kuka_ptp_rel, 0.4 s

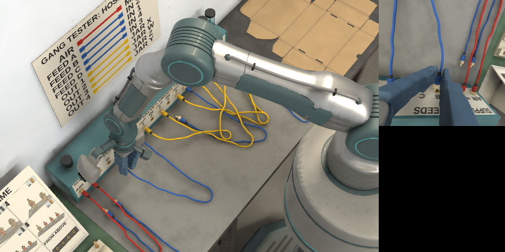R joints -25 68 87 21 22 10, 566 284 82, 1 15 -99, 8 98 15, 10. Torso joints 414. Camera -46 659 1502, 34 -37 -87, -77 -64 -3

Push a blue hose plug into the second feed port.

PTP_REL {A1 -1.43, A2 4.91, A3 -8.08, A4 -10.28, A5 4.24, A6 7.26}
GRIP(0.0)
